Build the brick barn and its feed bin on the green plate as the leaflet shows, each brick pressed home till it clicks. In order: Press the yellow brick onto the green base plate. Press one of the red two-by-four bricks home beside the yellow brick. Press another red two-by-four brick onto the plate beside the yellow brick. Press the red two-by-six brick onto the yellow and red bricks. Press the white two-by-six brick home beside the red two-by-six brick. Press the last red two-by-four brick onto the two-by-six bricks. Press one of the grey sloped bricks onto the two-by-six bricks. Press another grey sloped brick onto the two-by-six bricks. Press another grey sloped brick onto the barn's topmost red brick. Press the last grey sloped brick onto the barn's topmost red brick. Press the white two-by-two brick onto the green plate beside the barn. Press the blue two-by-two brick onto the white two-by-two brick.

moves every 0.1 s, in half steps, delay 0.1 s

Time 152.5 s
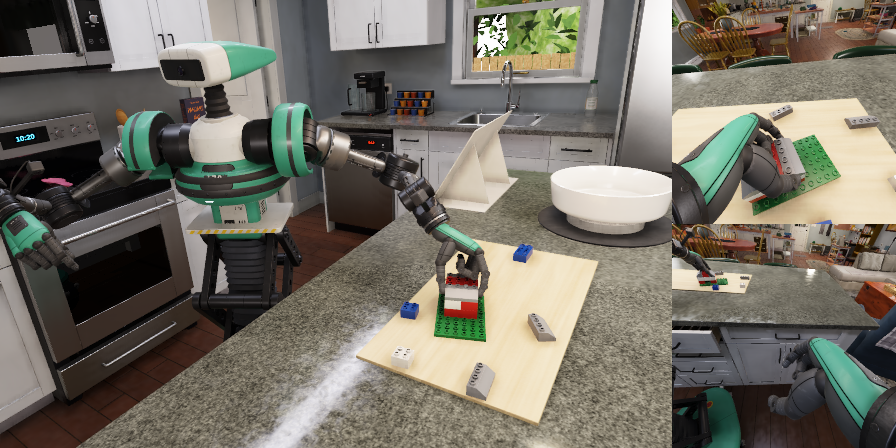C521 R355595475540587529559500419031t515515624i515579625m507544574r490540566l479539560e303589554 L556618458485587453404499528037t516488624i513417624m506455562r490457556l478458550e540586573

Li500499500
L501500501t500500499i499498500
L500500500500500500500t500500499i500498500
Lt500501500i500497500
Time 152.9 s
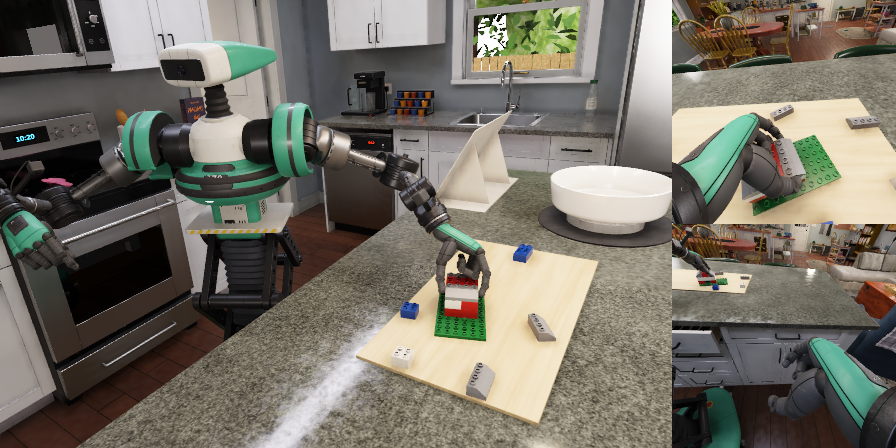C521 R355595475540587529559500419031t515515624i515579625m507544574r490540566l479539560e303589554 L557618458485587454404498528041t516492624i513415624m506455562r490457556l478458550e540586573

Lt500508500i501492500m500501504r500502503l501502502
Lt500510501i501491501m500501506r501503504l501502505
Lt499506501i501495501m500499507r500502507l500501504
Lt500501500i501501500m500500506r500501507l500501506
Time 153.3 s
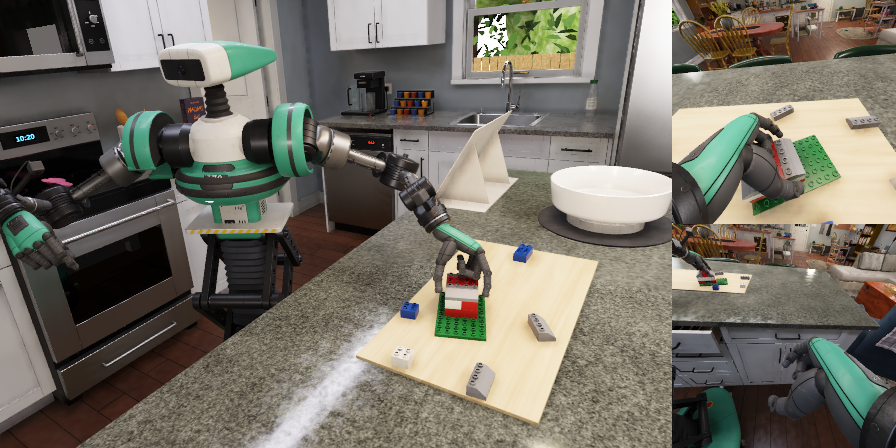C521 R355595475540587529559500419031t515515624i515579625m507544574r490540566l479539560e303589554 L557618458485587453404498528054t515500624i514406625m506456567r490459559l479461554e540586573

L500496500t500497500i501502500m500500505r500501506
L500480500m500501504r500500505l501500504
L497460500500502500500r500499504e506490497
L483446499500512500500r500499501e506488500
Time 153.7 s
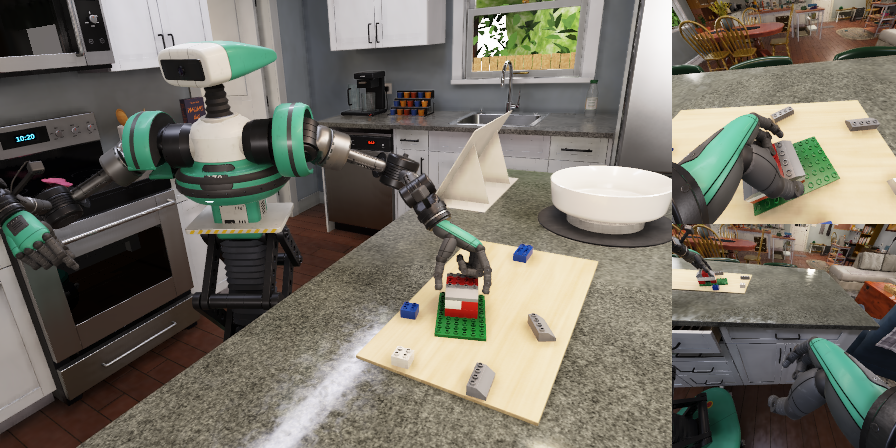C521 R355595475540587529559500419031t515515624i515579625m507544574r490540566l479539560e303589554 L557615458485587453404498528051t515499624i515408625m506456573r490460567l479461559e540586573

L467440500500522500500r500500499e504490502
L458446498500530500500
L451456497499536499500
L449462495497538500500
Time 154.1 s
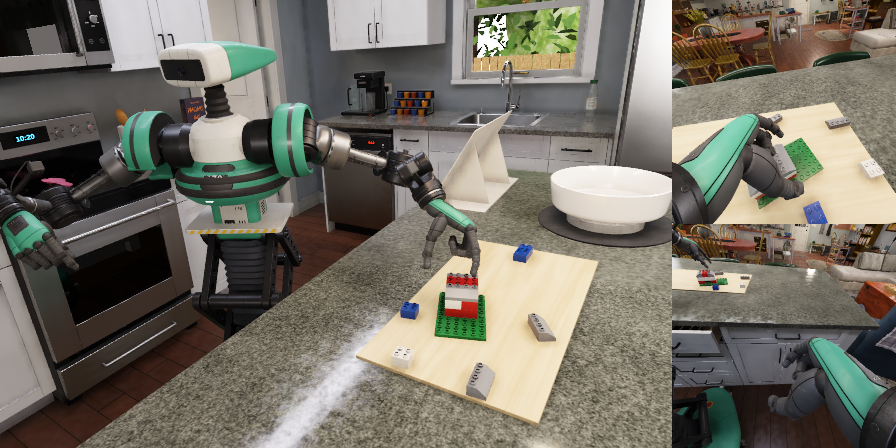C521 R355595475540587529559500419031t515515624i515579625m507544574r490540566l479539560e303589554 L549603458477587457410498544051t515498624i515408625m506457574r490460567l479461560e541584573

L449466495499538501500
L451468497500536500500
L448468497500536500500
L448470497499538501500
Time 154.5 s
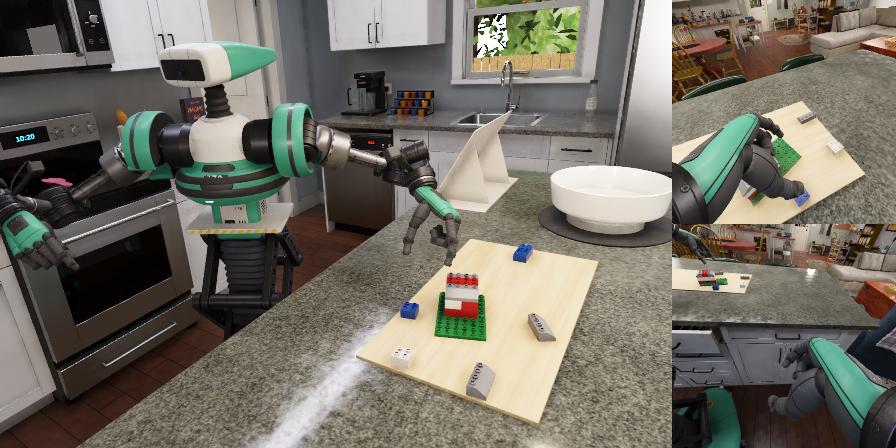C521 R355595475540587529559500419031t515515624i515579625m507544574r490540566l479539560e303589554 L538596457466587464426499567051t515498624i515408625m506457574r490460566l479461560e541584572

L449472495499538501500e506488489
L449474495499538501500e509482486
L449474495499536501500e508486482
L449476495499536501500e507490478
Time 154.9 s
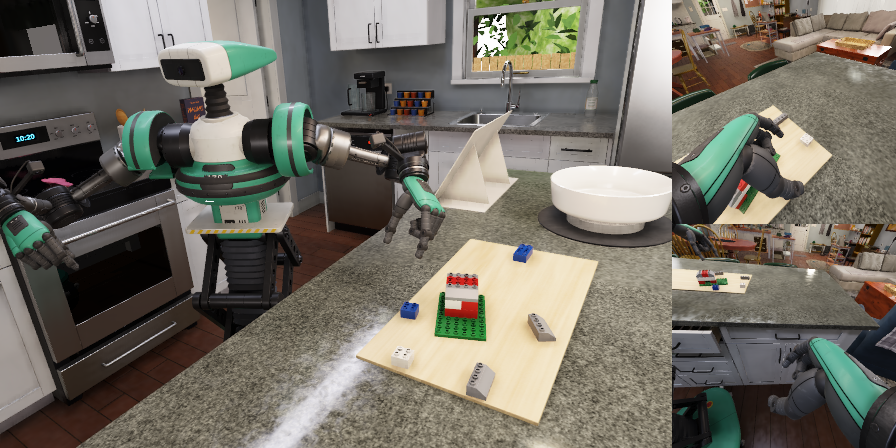C521 R355595475540587529559500419031t515515624i515579625m507544574r490540566l479539560e303589554 L526590457457586474447499585051t515498624i515408625m506457574r490460566l479461560e543581569

L448476494499538501500e508486476
L448480494500538500500
L449482495500536500500
L449482495499536501500
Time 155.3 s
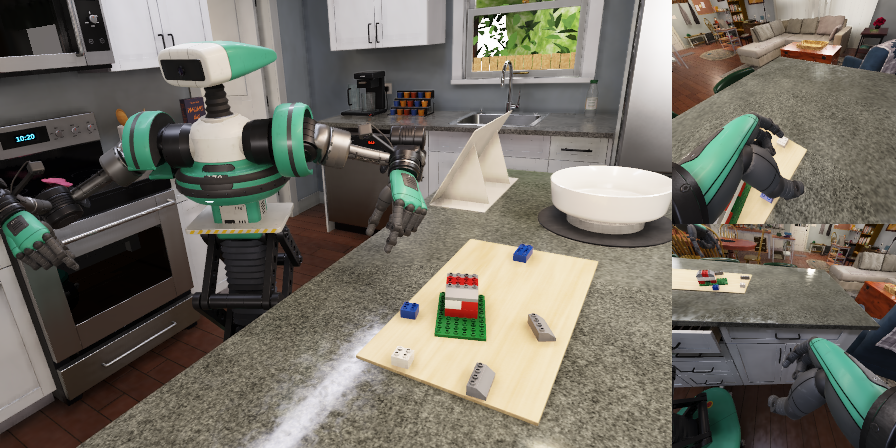C521 R355595475540587529559500419031t515515624i515579625m507544574r490540566l479539560e303589554 L516586456451586485469499595051t515498624i515408625m506457574r490460566l479461560e545578564

L446484495499536501500
L446486495499536501500
L448486494499536501500
L451488494499536501500
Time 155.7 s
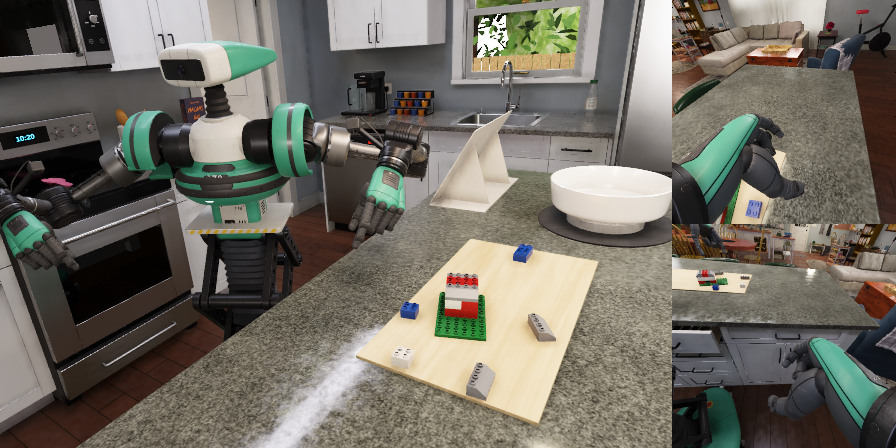C521 R355595475540587529559500419031t515515624i515579625m507544574r490540566l479539560e303589554 L503583456448586500499500600051t515498624i515408625m506457574r490460566l479461560e546573558

L454490494500532500500
L461494496500526500500
L468494497500522500500
L477496499500516503500
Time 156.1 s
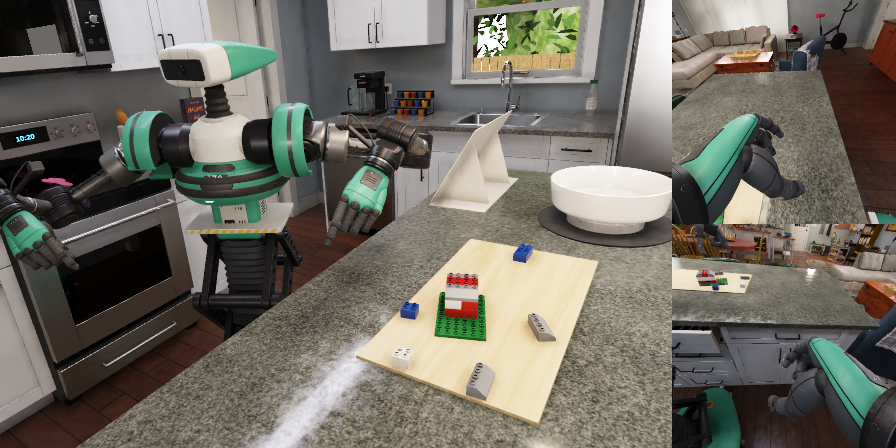C521 R355595475540587529559500419031t515515624i515579625m507544574r490540566l479539560e303589554 L494581455450586511522500598051t515498624i515408625m506457574r490460566l479461560e547566551

L486496499500510503500
L494498500
hold
hold
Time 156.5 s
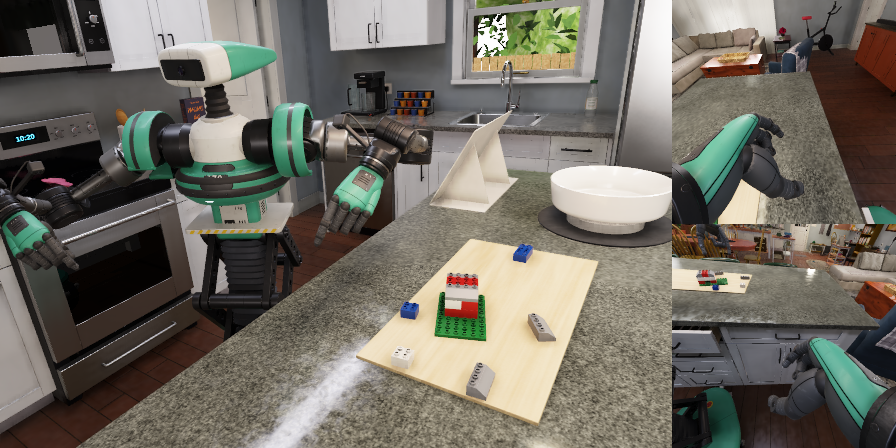C521 R355595475540587529559500419031t515515624i515579625m507544574r490540566l479539560e303589554 L491580455449585515528500596051t515498624i515408625m506457574r490460566l479461560e547563548

B500500501
B500500505
B500499511
B500498518
B500498524
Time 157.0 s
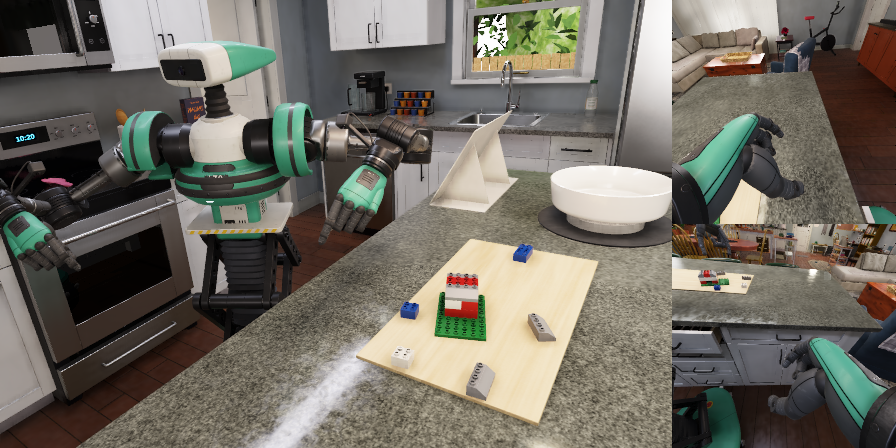C521 R357595474539587530560500420031t515515624i515579625m507544574r490540566l479539560e303589552 L494580456449585513526500597051t515498624i515408625m506457574r490460566l479461560e547563550

B501498530
B501497536
B500497541
B500497546
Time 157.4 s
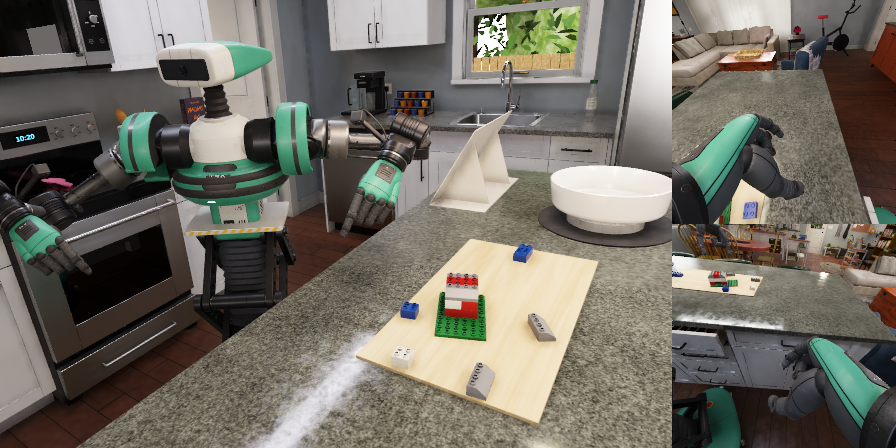C521 R365595468536587534568500426031t515515624i515579625m507544574r490540566l479539560e304589542 L504580464448585508516500599051t515498624i515408625m506457574r490460566l479461560e548563561

B501496551
B501495557
B501495561
B501495565
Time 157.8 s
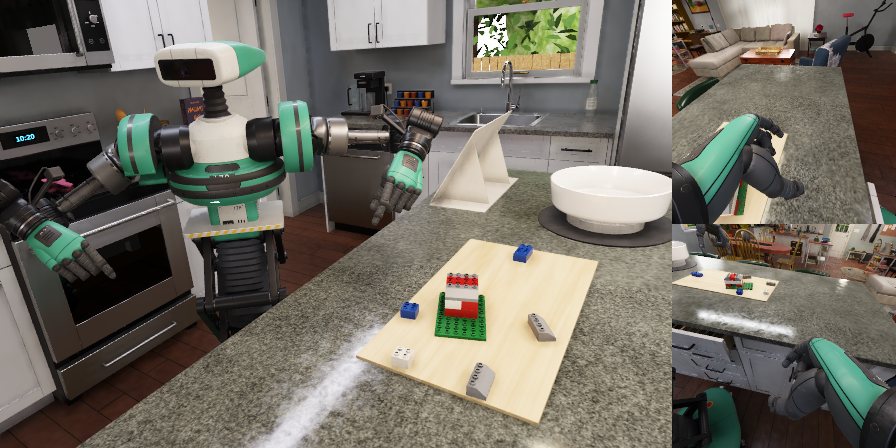C521 R381595460530587539579500438031t515515624i515579625m507544574r490540566l479539560e309589524 L518580478447585500501500600051t515498624i515408625m506457574r490460566l479461560e546563580

B501495569
B501494573
B501494576
B501494579
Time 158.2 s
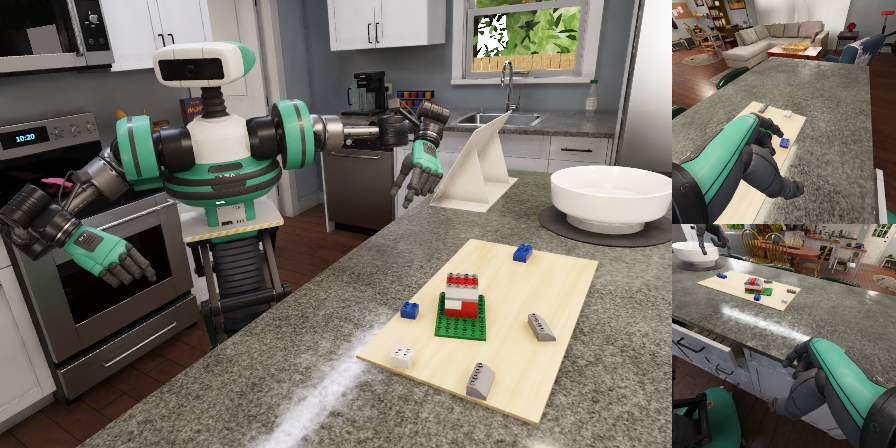C521 R403595454522587545590500456031t515515624i515579625m507544574r490540566l479539560e319589502 L533580500448585489480500598051t515498624i515408625m506457574r490460566l479461560e540563605

B501494582
B501493584
B501493585
B502493585
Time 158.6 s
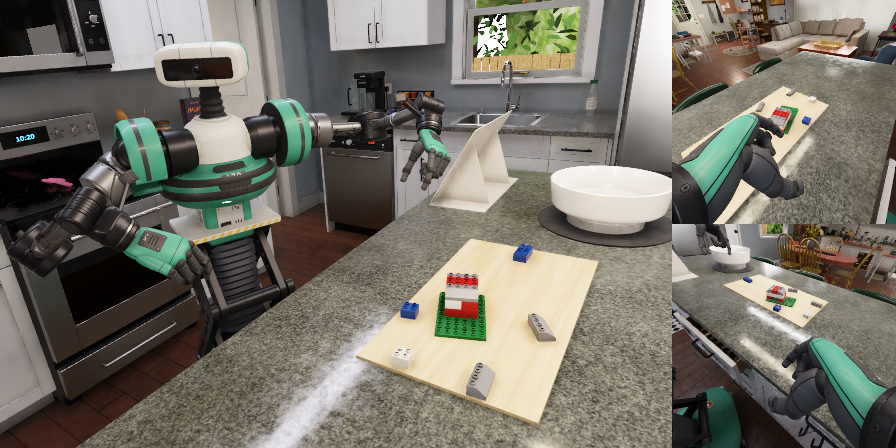C521 R429595453510587549598500479031t515515624i515579625m507544574r490540566l479539560e336589479 L545580530453585477456500590051t515498624i515408625m506457574r490460566l479461560e526563633

B502493586
B501493587
B501494587
B501494586
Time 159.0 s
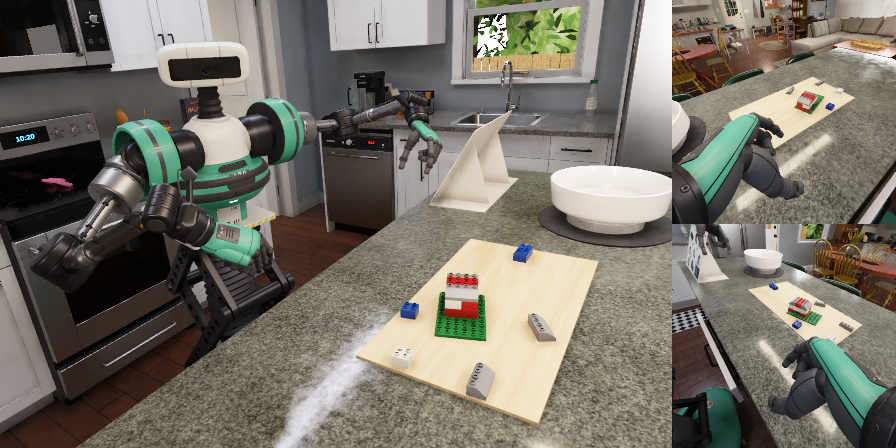C521 R457595459497587550600500505031t515515624i515579625m507544574r490540566l479539560e359589460 L549580562460585466435500576051t515498624i515408625m506457574r490460566l479461560e504563657

B501494585
B501493584
L499500499501500499500 B502493582
B502494579
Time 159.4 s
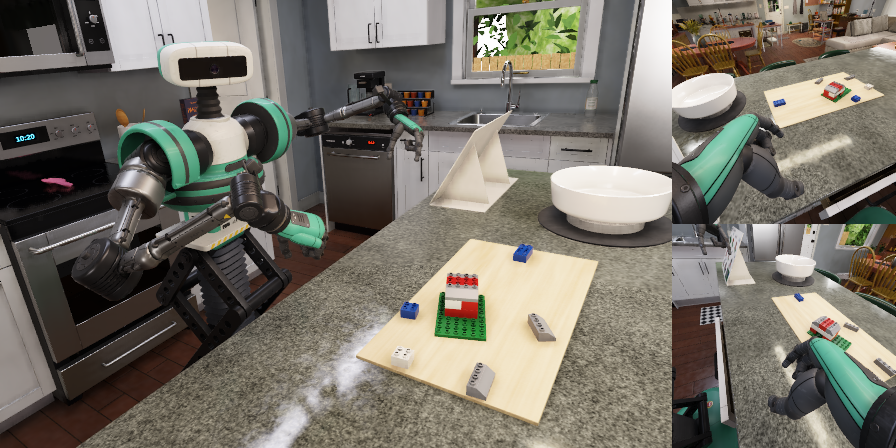C521 R479595470486587548596500527031t515515624i515579625m507544574r490540566l479539560e387589448 L545580591469585457420500560051t515498624i515408625m506457574r490460566l479461560e477563675

B501494576
B501494573
B501494570
B501495566
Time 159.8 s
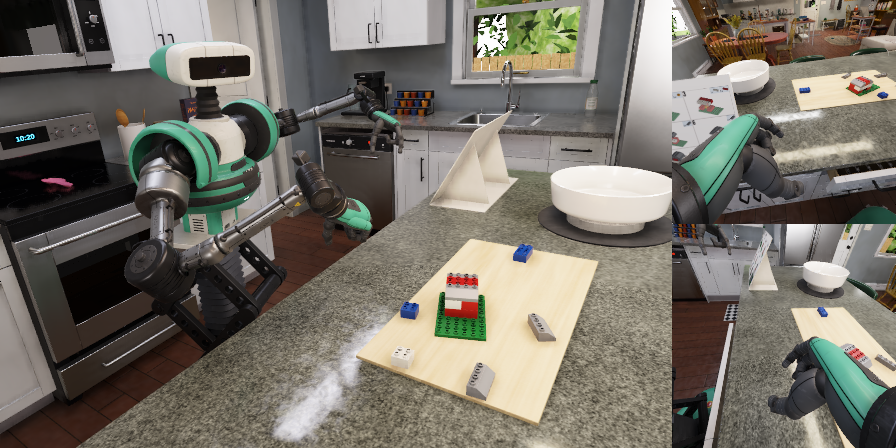C521 R500595487475587543586500550031t515515624i515579625m507544574r490540566l479539560e414589443 L534580621481585452407500537051t515498624i515408625m506457574r490460566l479461560e449563685

L501498499 B501496562
B501496557
B500496552
B500496547
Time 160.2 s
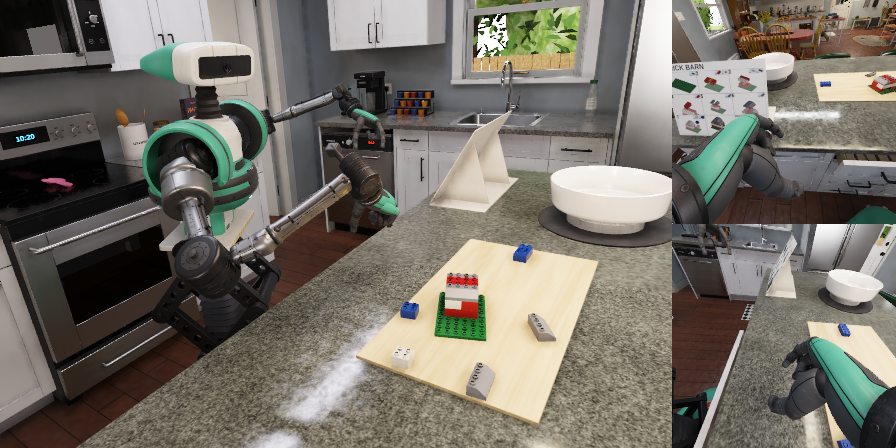C521 R511595501468587538577500564031t515515624i515579625m507544574r490540566l479539560e436589444 L523580638489585449402500522051t515498624i515408625m506457574r490460566l479461560e426563688

B501497542
B501497537
B500497531
B500498525
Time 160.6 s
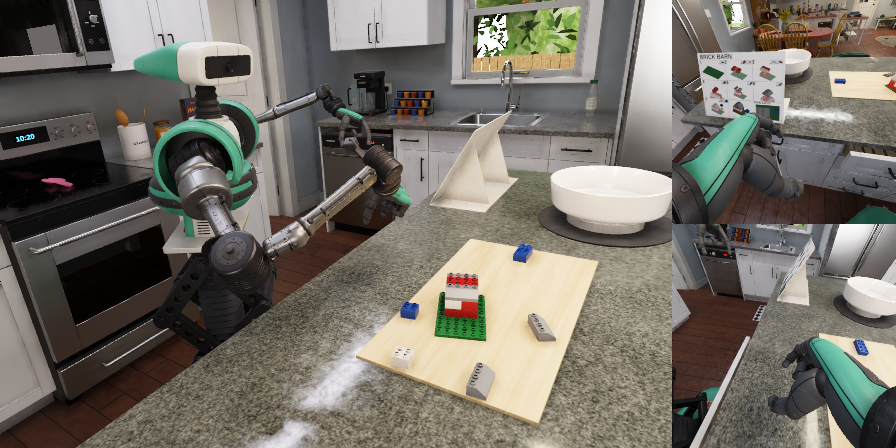C521 R518595513464587534568500573031t515515624i515579625m507544574r490540566l479539560e451589447 L512580651496585448400500509051t515498624i515408625m506457574r490460566l479461560e410563688

B500499518
B500499512
B500499506
hold
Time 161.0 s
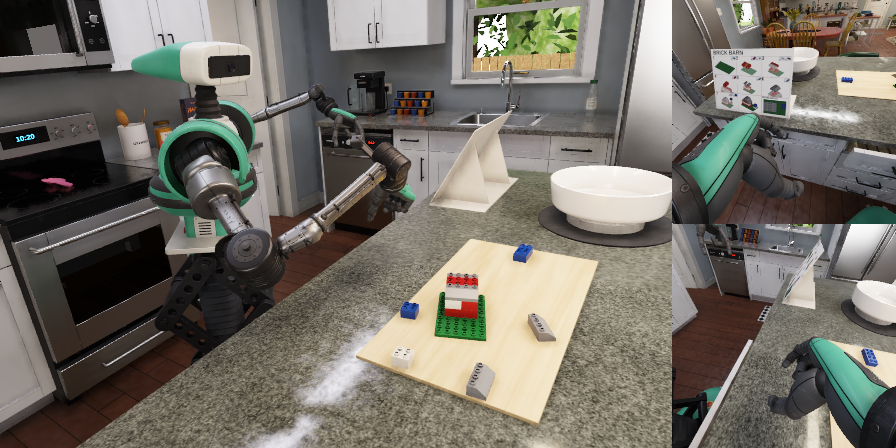C521 R521595519462587531564500577031t515515624i515579625m507544574r490540566l479539560e457589449 L506580656499585448400500503051t515498624i515408625m506457574r490460566l479461560e402563687

hold
hold
hold
R506500492500508500500t500496500i500504500
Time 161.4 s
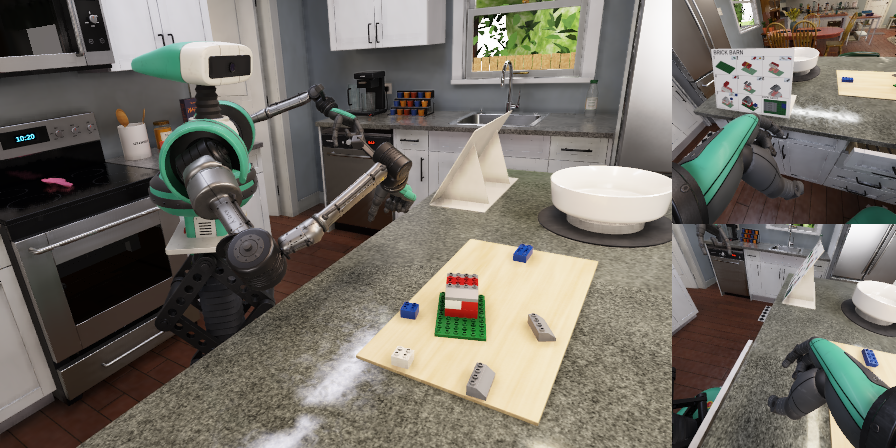C521 R521595519462587531564500577031t515515624i515579625m507544574r490540566l479539560e458589449 L506580656499585448400500503051t515498624i515408625m506457574r490460566l479461560e402563687

R515500481500516500500t500491500i500509500
R522502468500526500500t500486500i500514500
R528502460503534500500t500488500
R533504456503538500500t500493500
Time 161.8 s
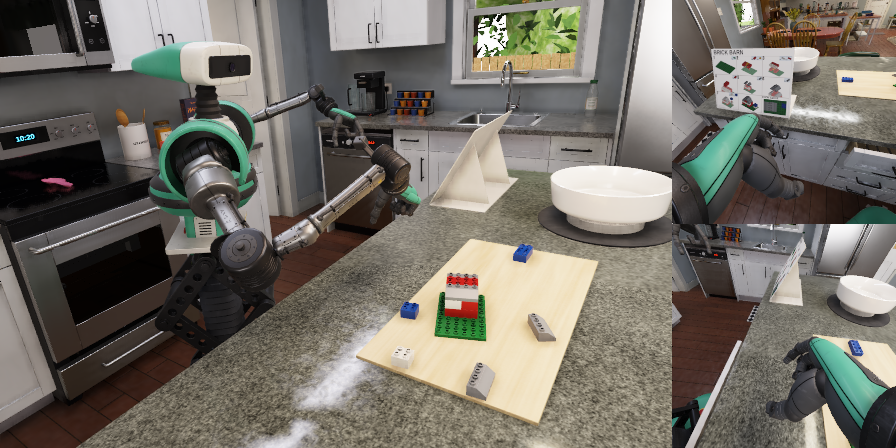C521 R524595515465587535572500570044t515507624i515587625m507544574r490540566l479539560e455588447 L506580656499585448400500503051t515498624i515408625m506457574r490460566l479461560e402563687

R536504456500538500500
R534504457500538500500
R534504457500540500500
R533504456500540500500
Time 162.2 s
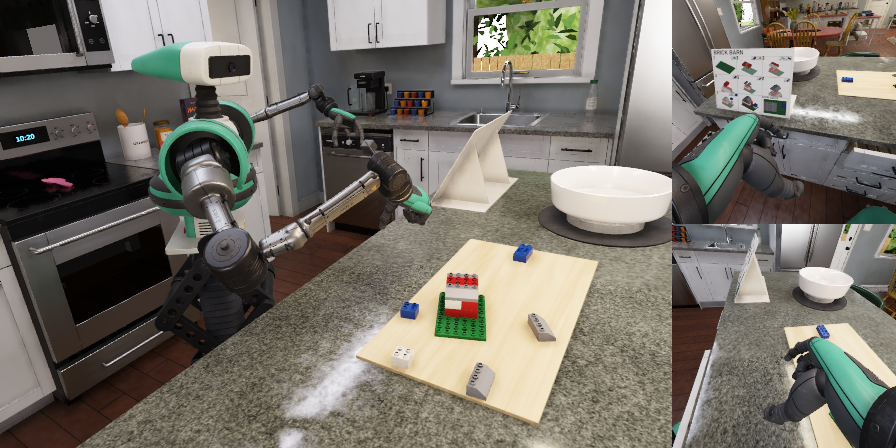C521 R532596506476586545588500547054t515500624i515593625m507544574r490540566l479539560e449587443 L506580656499585448400500503051t515498624i515408625m506457574r490460566l479461560e402563687

R534504455501538499500
R534506457501538499500
R534508457500540500500
R534508457500540500500
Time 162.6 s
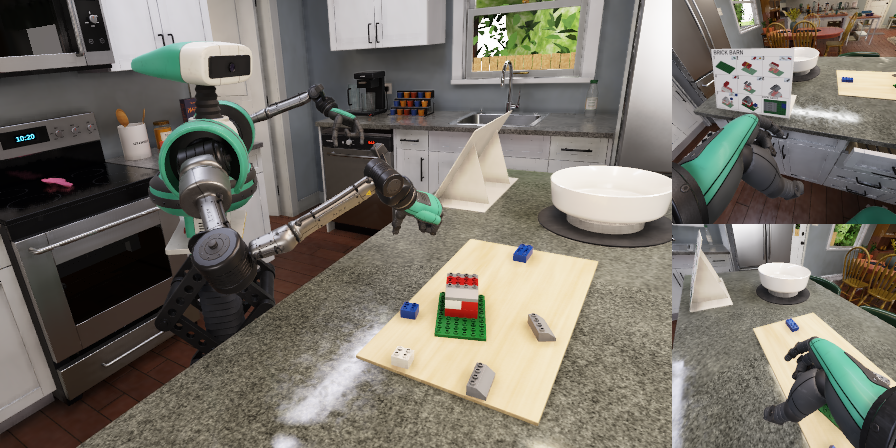C521 R541598496492585552599500516054t515500624i515593625m507544574r490540566l479539560e445585441 L506580656499585448400500503051t515498624i515408625m506457574r490460566l479461560e402563687

R534508457501540499500
R534510457501540499500
R533510459501538499500
R531510457501538499500
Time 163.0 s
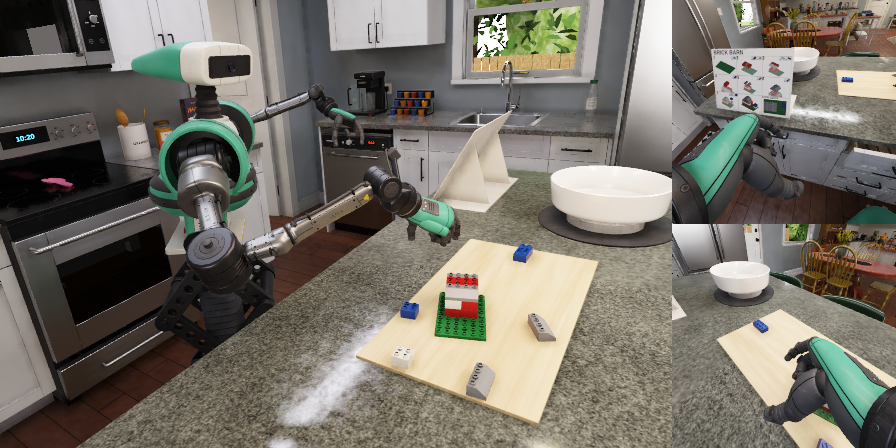C521 R549600487508584553599500486054t515500624i515593625m507544574r490540566l479539560e443585440 L506580656499585448400500503051t515498624i515408625m506457574r490460566l479461560e402563687

R533512456501540499500
R534512457501540499500
R533510459500540500500
R533510459500540500500
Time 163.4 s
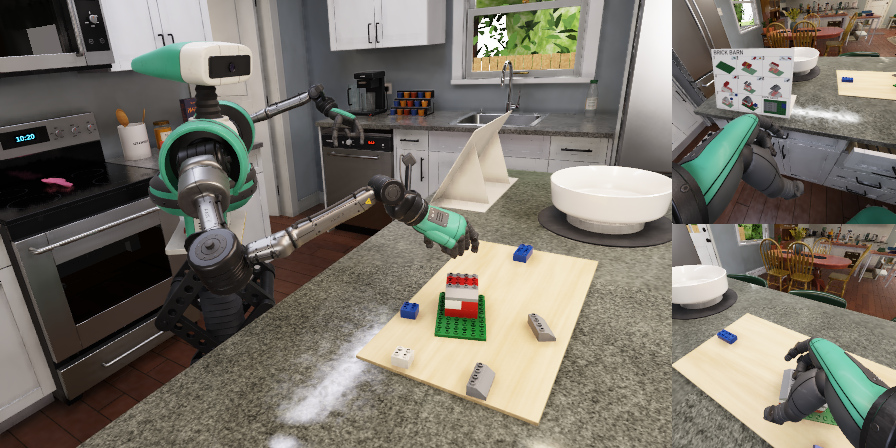C521 R556602477523584550591500458054t515500624i515593625m507544574r490540566l479539560e443585440 L506580656499585448400500503051t515498624i515408625m506457574r490460566l479461560e402563687

R534512457501540499500
R534512457500540497500
R533512459500540497500
R534512460501540499500
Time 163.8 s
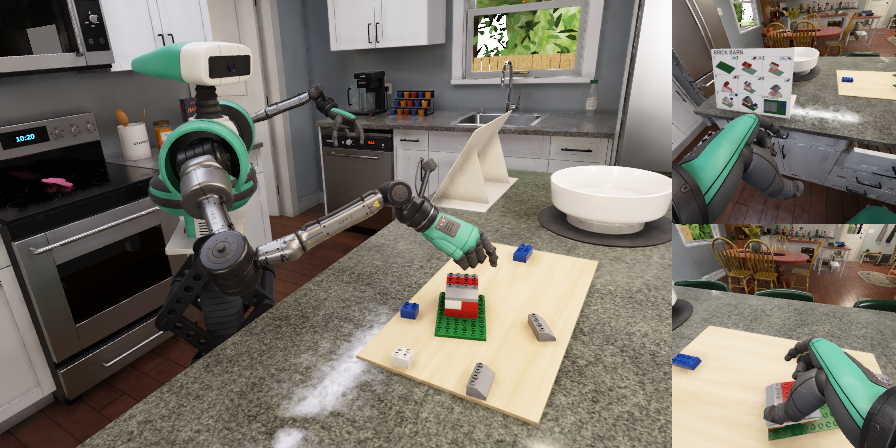C521 R564605468537583542575500434054t515500624i515593625m507544574r490540566l479539560e447588443 L506580656499585448400500503051t515498624i515408625m506457574r490460566l479461560e402563687

R534516460501540499500
R534518460499540499500
R533520459499540499500
R533522459500540497500
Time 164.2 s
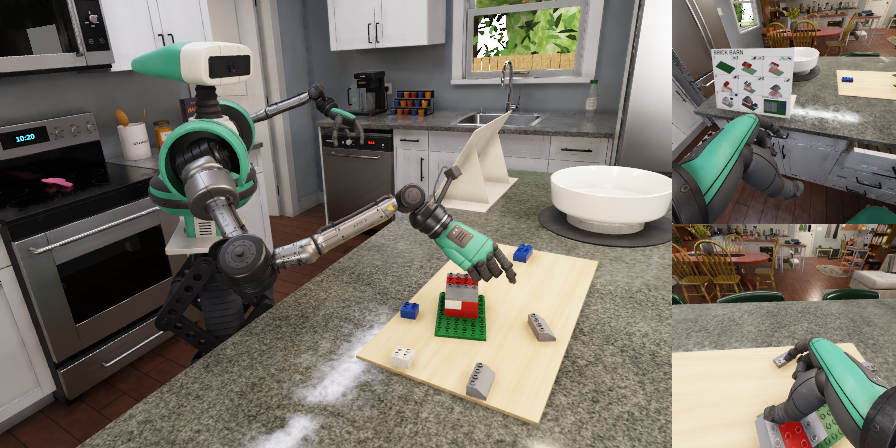C521 R572608459548582530552500415054t515500624i515593625m507544574r490540566l479539560e454592448 L506580656499585448400500503051t515498624i515408625m506457574r490460566l479461560e402563687

R534524460501540499500
R534526460501540499500
R534528460499540499500
R533528462499538499500
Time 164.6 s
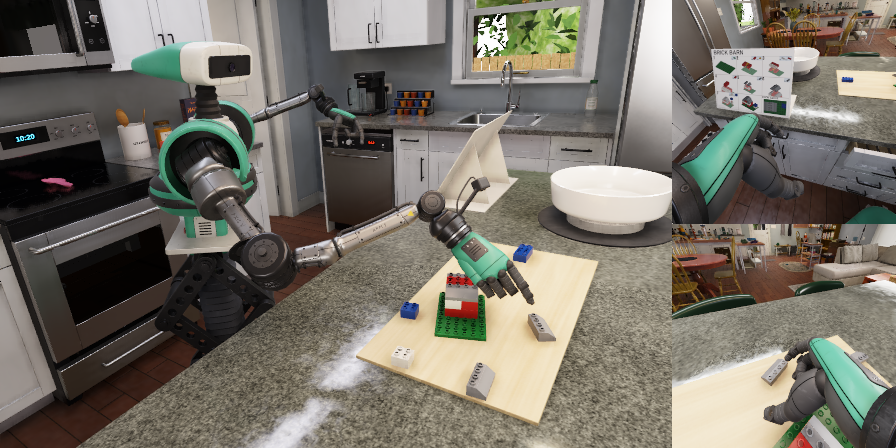C521 R580613450556582515526501403054t515500624i515593625m507544574r490540566l479539560e462594456 L506580656499585448400500503051t515498624i515408625m506457574r490460566l479461560e402563687

R531524463500536497500
R527522470500530497500
R522518477499524499500
R515512484500518500500
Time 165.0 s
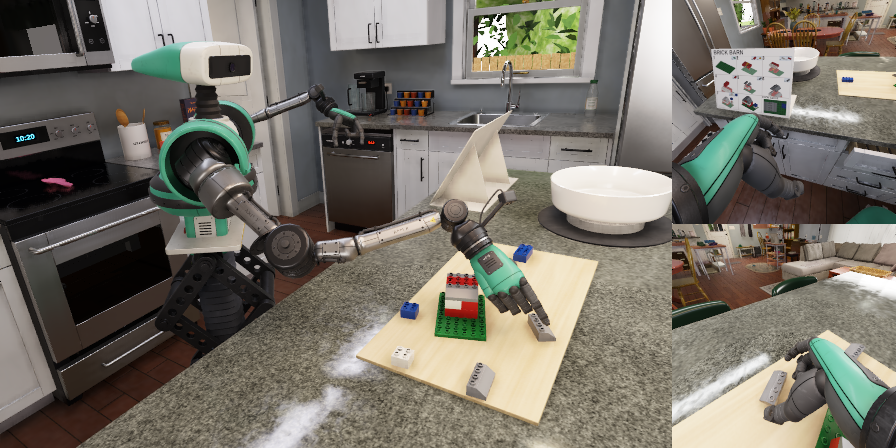C521 R587618443559581501502500400054t515500624i515593625m507544574r490540566l479539560e472593465 L506580656499585448400500503051t515498624i515408625m506457574r490460566l479461560e402563687

R509508489500512500500
hold
R500500497500502500500
R499498499
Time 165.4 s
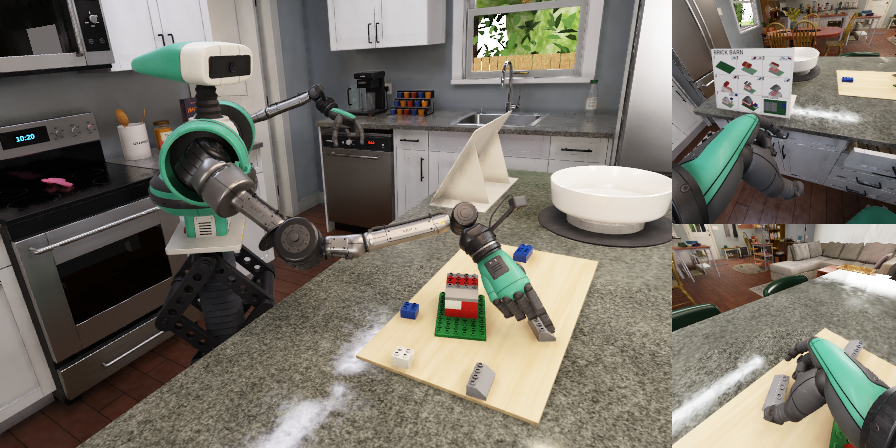C521 R589620441559581497495500400054t515500624i515593625m507544574r490540566l479539560e476592469 L506580656499585448400500503051t515498624i515408625m506457574r490460566l479461560e402563687

hold
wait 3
R504508507
R507518513500498500500
R505526512
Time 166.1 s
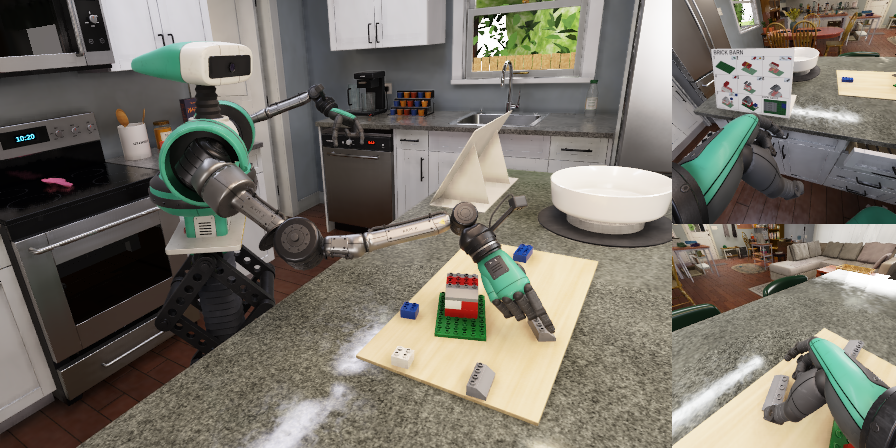C521 R589620441559581497494500400054t515500624i515593625m507544574r490540566l479539560e477592469 L506580656499585448400500503051t515498624i515408625m506457574r490460566l479461560e402563687

R501530504
R500526503
R500518500
R500510500
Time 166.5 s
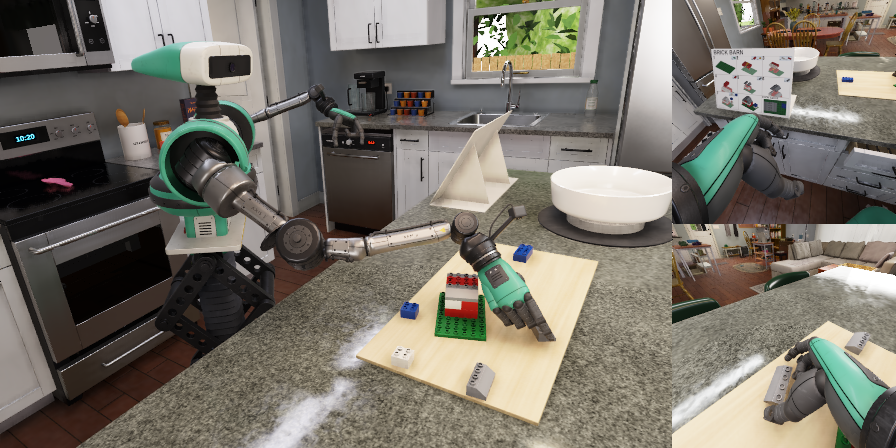C521 R590626443559581497495500400054t515500624i515593625m507544574r490540566l479539560e477593471 L506580656499585448400500503051t515498624i515408625m506457574r490460566l479461560e402563687

R500502500
hold
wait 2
Rt500503500i500495500
Rt500505500i500493500
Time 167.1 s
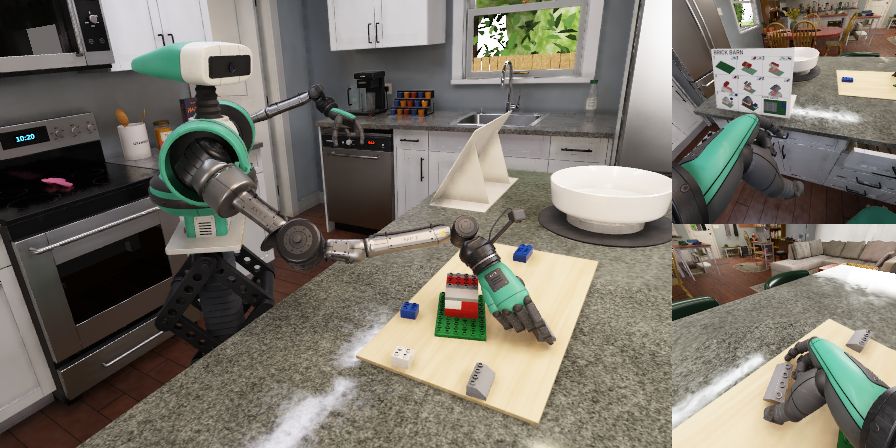C521 R590627443559581498495500400053t515500624i515593625m507544574r490540566l479539560e477593471 L506580656499585448400500503051t515498624i515408625m506457574r490460566l479461560e402563687

Rt500505500i500493500
Rt500505500i499493500
Rt500505500i500494500
Rt500505500i500494500
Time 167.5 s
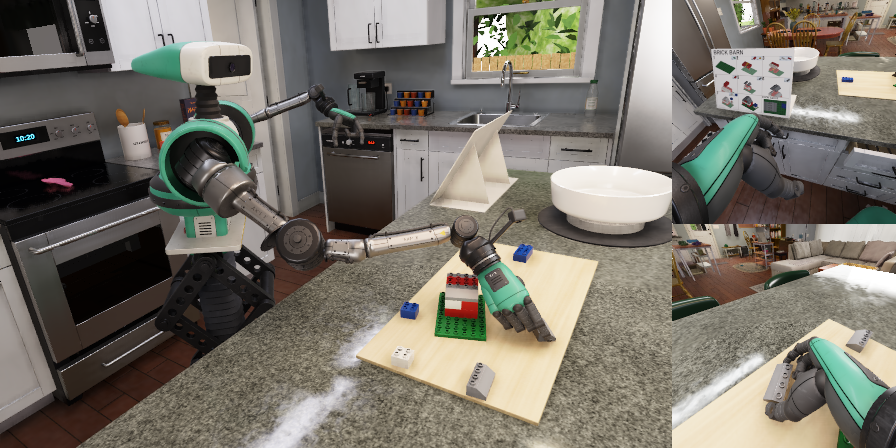C521 R590627443559581497495500400043t515506624i515584625m507544574r490540566l479539560e477593471 L506580656499585448400500503051t515498624i515408625m506457574r490460566l479461560e402563687

Rt500501500i500498500
Rt501517499i501483498m500500498r500500498l500500499
Rt502534495i503467493m500500497r500500497l500500497
Rt504547488i506456486m500500497l501500497
Ri506457486m500500497r500500497
Rt504548487i508456485m500500497r500500497l501501498
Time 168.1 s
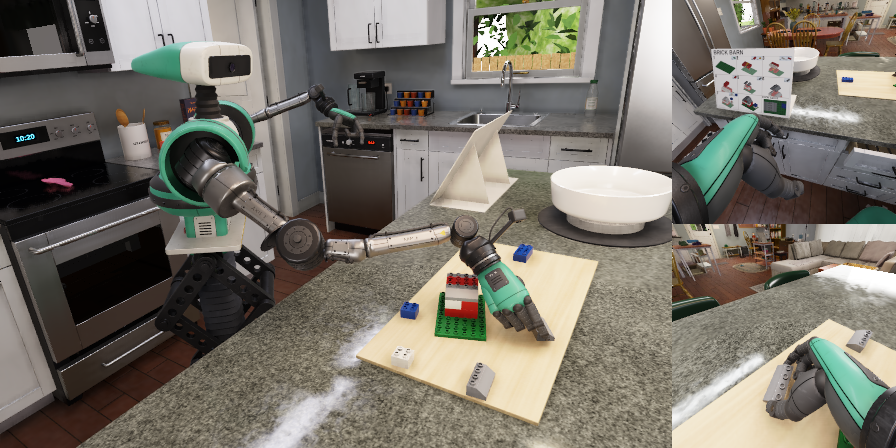C521 R590627443559581497495500400038t515509624i513580625m507544571r490540563l479539557e477593471 L506580656499585448400500503051t515498624i515408625m506457574r490460566l479461560e402563687

R499496499m500500497l501500498
R497480500500498500500m500500497r500500497l500500498
R497458503500496500500t503546486i508455484m500500497l500500498
R488446508500484500500t502546486m500500497r500500497l500500498e480496467
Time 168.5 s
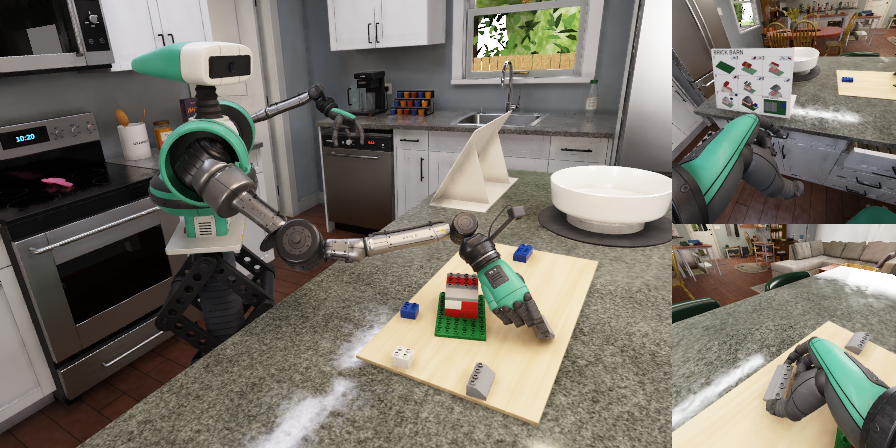C521 R590624443559581498496500400038t516510625i513581625m507544568r491540560l479540554e477593470 L506580656499585448400500503051t515498624i515408625m506457574r490460566l479461560e402563687

R480444516500472500500e462502450
R472452520500464500500t502544487i508453484m500500497r499501498l500501498
R471460522500462500500
R472464523500460500500
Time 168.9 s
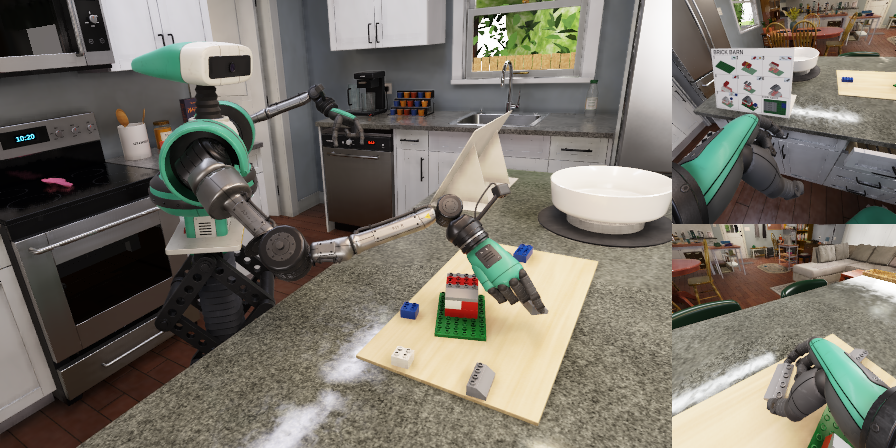C521 R586615446558581508513500401037t515511624i513583625m507544565r490540558l479540553e470593462 L506580656499585448400500503051t515498624i515408625m506457574r490460566l479461560e402563687

R472470523500460500500i507452484m500501499r500501499l500501499
R472476523500460500500
R472480523500460500500
R472484523500460500500r500501499
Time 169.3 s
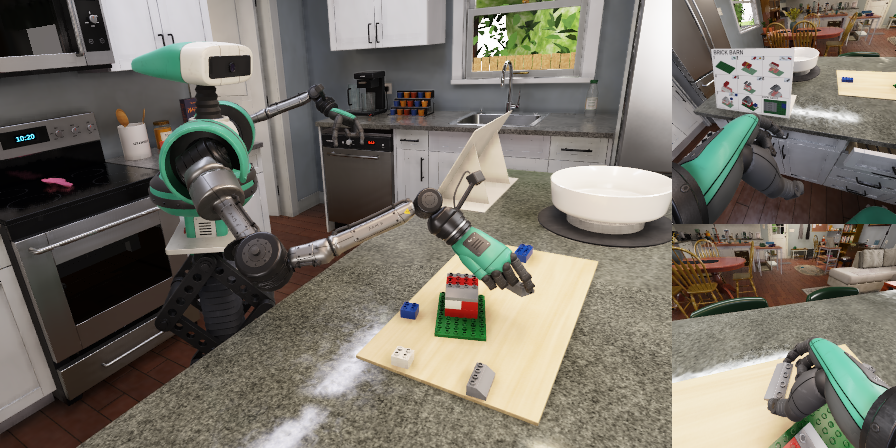C521 R578608452553581525544499410037t514511624i515583625m507545563r490542557l478541551e460593453 L506580656499585448400500503051t515498624i515408625m506457574r490460566l479461560e402563687

R471488522501460501500e462480465
R472490520501462501500e464478468
R474490522500462500500
R474492524500460500500
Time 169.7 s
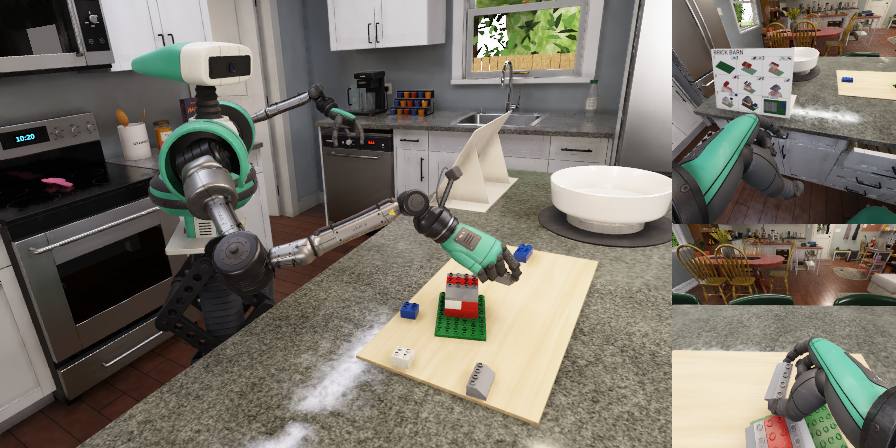C521 R572606457543581539567500426037t514511624i516583625m507545563r490542556l478542551e452589446 L506580656499585448400500503051t515498624i515408625m506457574r490460566l479461560e402563687

R472494523501460501500
R474494522501462501500
R474496522501462499500
R474496522501462499500
